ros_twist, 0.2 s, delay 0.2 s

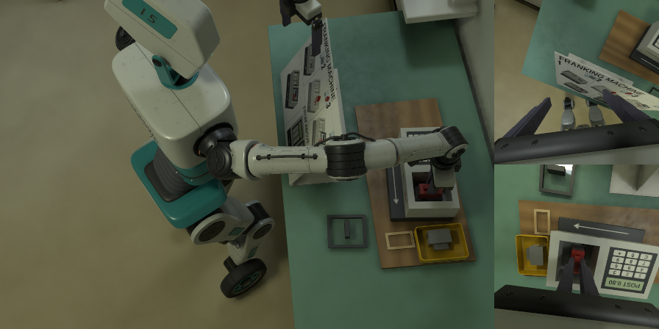R 498 -527 910, 1 0 -100, 59 81 0, 13. L 440 -9 1110, 0 0 -100, 0 -100 0, 128. Base. Camera -160 -862 2385, 17 43 -89, 82 -56 -11

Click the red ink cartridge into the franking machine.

right_twist: {linear: {x: 0.000, y: 0.000, z: -0.018}, angular: {x: 0.00, y: 0.00, z: 0.00}}
right_gripper: {position: 0.000}
left_twist: {linear: {x: 0.000, y: 0.000, z: 0.000}, angular: {x: 0.00, y: 0.00, z: 0.00}}
left_gripper: {position: 0.128}
cmd_vel: {linear: {x: 0.000, y: 0.000}, angular: {z: 0.00}}
